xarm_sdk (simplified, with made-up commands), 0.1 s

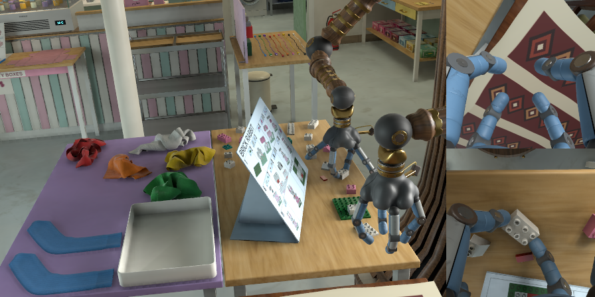R 388 64 26, 0 0 -100, 72 70 0, 45, tips 0 -33 179, 143 0 160, 0 31 180, -146 0 157. L 449 692 160, 0 0 -100, -99 15 0, 60, tips 0 40 179, 40 0 179, 0 -40 179, -40 0 179. Base. Camera 858 1739 909, -2 -91 -41, -99 6 -8
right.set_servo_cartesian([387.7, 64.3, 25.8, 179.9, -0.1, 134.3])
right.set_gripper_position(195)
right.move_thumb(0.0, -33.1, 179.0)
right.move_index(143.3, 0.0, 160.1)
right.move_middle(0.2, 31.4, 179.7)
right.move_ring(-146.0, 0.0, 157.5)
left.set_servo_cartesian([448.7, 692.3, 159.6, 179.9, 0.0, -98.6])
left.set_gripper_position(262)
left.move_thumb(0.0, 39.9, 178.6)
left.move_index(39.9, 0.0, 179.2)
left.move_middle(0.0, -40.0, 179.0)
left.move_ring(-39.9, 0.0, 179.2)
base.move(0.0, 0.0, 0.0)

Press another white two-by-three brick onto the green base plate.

right.set_servo_cartesian([388.0, 64.4, 25.0, 180.0, -0.1, 134.3])
right.set_gripper_position(129)
right.move_thumb(0.0, -29.1, 177.0)
right.move_index(144.3, 0.0, 159.1)
right.move_middle(0.2, 23.4, 175.7)
right.move_ring(-143.0, 0.0, 159.5)
left.set_servo_cartesian([448.7, 692.2, 159.7, 179.9, 0.0, -98.6])
left.move_index(40.2, 0.0, 179.3)
left.move_middle(0.0, -40.2, 179.3)
left.move_ring(-40.2, 0.0, 179.3)
base.move(-0.1, 0.0, 0.0)
